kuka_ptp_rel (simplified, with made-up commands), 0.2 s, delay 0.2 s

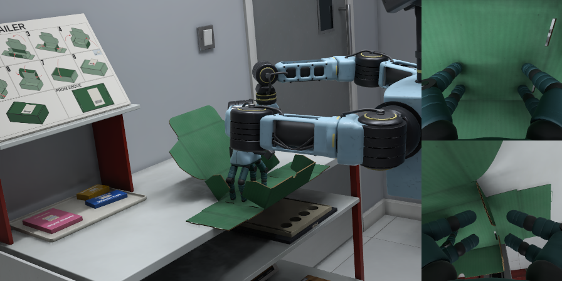R joints 100 23 -94 68 -84 92 -31, 577 -124 944, 5 -1 -100, -24 -97 0, 34, tips 19 -25 110, 19 25 110, -19 25 110, -19 -25 110. L joints 94 14 -98 70 -84 84 146, 540 43 866, 0 0 -100, -1 100 0, 81, tips 19 49 131, 19 -48 131, -19 -49 131, -19 49 131. Torso joints 610. Base. Camera -377 1260 1412, 63 -74 -25, -78 -62 -11

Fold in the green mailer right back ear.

R: PTP_REL {A1 -0.92, A2 0.03, A3 -0.51, A4 0.36, A5 -0.66, A6 -0.94, A7 -0.63}
R: GRIP(29.3)
R: SET_thumb({thumb_x 0.0, thumb_y 4.8, thumb_z -1.3})
R: SET_index({index_x 0.0, index_y -4.3, index_z -1.1})
R: SET_middle({middle_x 0.0, middle_y -4.2, middle_z -1.1})
R: SET_ring({ring_x 0.0, ring_y 4.3, ring_z -1.1})
L: PTP_REL {A1 0.01, A2 0.03, A3 -0.01, A4 0.06, A5 0.00, A6 -0.01, A7 0.03}
L: GRIP(86.5)
L: SET_thumb({thumb_x 0.0, thumb_y -0.1, thumb_z 1.0})
